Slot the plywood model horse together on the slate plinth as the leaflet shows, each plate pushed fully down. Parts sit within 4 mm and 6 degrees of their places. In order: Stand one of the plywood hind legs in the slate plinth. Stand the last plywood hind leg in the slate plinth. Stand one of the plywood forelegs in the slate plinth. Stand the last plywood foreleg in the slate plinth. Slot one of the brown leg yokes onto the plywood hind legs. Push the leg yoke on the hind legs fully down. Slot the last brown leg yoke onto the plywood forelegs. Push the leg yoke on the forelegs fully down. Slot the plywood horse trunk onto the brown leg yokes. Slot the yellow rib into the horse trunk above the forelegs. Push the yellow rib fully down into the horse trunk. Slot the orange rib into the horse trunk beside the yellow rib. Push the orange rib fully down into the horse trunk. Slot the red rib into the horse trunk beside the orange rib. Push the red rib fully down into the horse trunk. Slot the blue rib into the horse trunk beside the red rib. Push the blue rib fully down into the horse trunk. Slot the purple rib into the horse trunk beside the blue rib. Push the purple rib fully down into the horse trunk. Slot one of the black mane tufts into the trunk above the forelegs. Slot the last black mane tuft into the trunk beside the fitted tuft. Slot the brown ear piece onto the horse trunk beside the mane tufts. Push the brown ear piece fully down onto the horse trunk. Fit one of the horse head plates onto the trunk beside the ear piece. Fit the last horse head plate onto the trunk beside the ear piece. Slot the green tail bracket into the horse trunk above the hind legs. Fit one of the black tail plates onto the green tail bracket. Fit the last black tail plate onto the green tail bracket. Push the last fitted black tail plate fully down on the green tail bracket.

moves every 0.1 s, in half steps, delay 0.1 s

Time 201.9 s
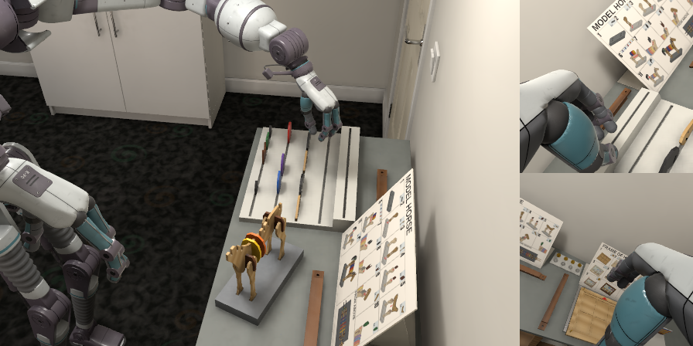C541 R432655387501600500595499469119t521486652i530630654m506630655e308654377 L539743580503600497419504559015t521460653i534424655m509424654e434674674

L463524629500456500500e431480571
L457534628500460502500
L457530626502464502500
L456532620502474500500
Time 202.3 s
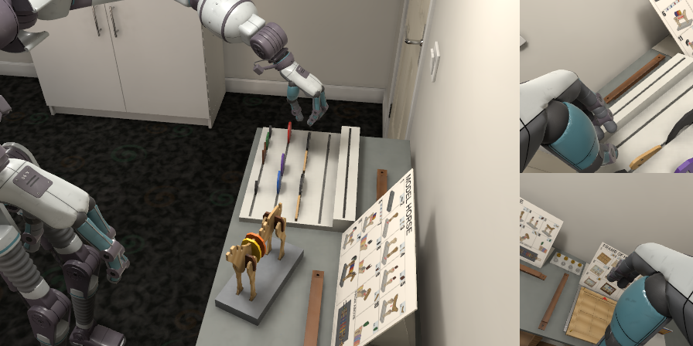C541 R432655387501600500595499469119t521486652i530630654m506630655e308654377 L532749607503600498405504531015t521460653i534424655m509424654e419671689

L458538610502482500500
L469540579
L482540545
L493528516500500502500
